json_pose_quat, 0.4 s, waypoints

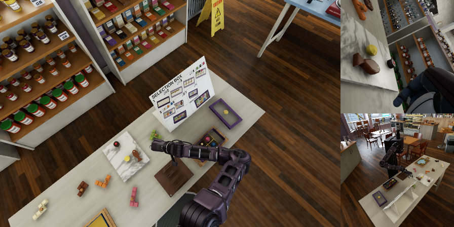R 384 -350 91, 36 -22 -91, 87 44 24, 19, tips 13 17 104, 13 61 105, 5 37 62, -8 34 56, -18 33 50. Base. Camera 152 -210 1008, 26 -35 -90, -88 -48 -6
{"arm": {"position": [0.384, -0.350, 0.091], "rotation": [0.215, 0.529, 0.821, 0.005], "gripper": 0.019, "thumb": [0.013, 0.017, 0.104], "index": [0.013, 0.061, 0.105], "middle": [0.005, 0.037, 0.062], "ring": [-0.008, 0.034, 0.056], "little": [-0.018, 0.033, 0.050]}, "base": [0.000, 0.000, 0.000]}

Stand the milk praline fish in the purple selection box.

{"arm": {"position": [0.427, -0.296, 0.080], "rotation": [0.095, 0.337, 0.936, 0.032], "index": [0.013, 0.060, 0.105], "middle": [0.005, 0.037, 0.061], "little": [-0.017, 0.033, 0.049]}}
